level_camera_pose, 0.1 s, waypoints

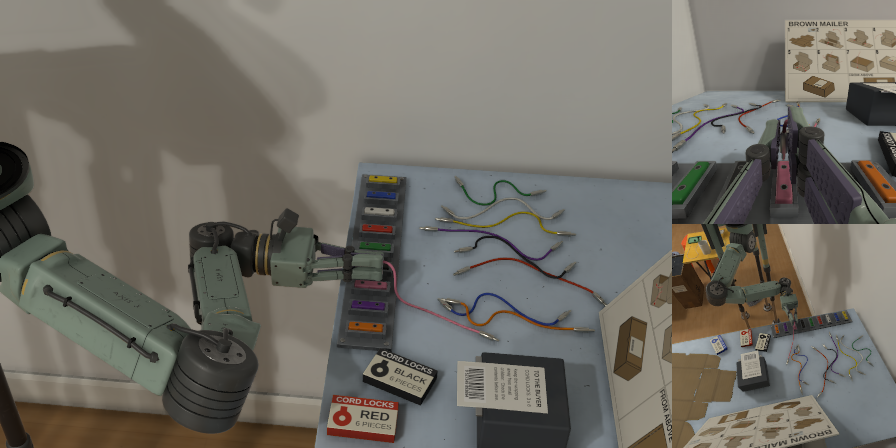R 56 949 1048, 99 0 -11, -11 1 -99, 7. Base. Camera 1015, 0 64 77, 100 0 0
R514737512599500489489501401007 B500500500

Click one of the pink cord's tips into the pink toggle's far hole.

R514741512599499489489501401000
